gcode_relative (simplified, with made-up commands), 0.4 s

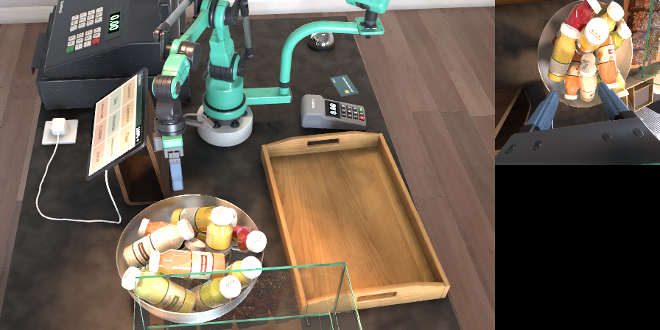R 398 -119 254, 30 4 -95, 95 4 30, 57. Camera 1236 -85 1147, -69 8 -72, 10 100 2

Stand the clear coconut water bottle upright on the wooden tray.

G91 G1 X31.7 Y-33.4 Z-11.2 A0.8 B-1.8 C-5.3 S57.0
